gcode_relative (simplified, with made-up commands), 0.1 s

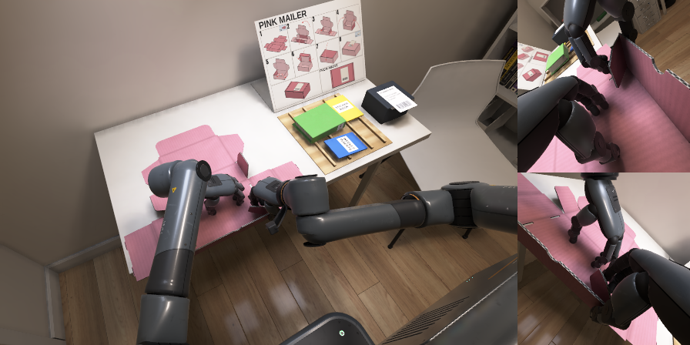R 478 39 831, 0 1 -100, 98 18 0, 33, tips 17 23 124, 26 73 125, 6 71 125, -14 68 121. L 559 119 799, 1 -1 -100, -6 100 -1, 57, tips 14 -9 123, 27 -82 125, 6 -82 125, -16 -83 121. Base. Camera 167 225 1501, 52 -28 -81, -48 -88 0

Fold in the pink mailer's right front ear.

T1 G91 G1 X0.0 Y0.0 Z0.0 A0.0 B0.0 C0.0 S29.0
T1 M100 (thumb) -0.1 2.0 0.2
T2 G91 G1 X0.0 Y0.0 Z0.0 A0.0 B0.0 C0.0 S54.4
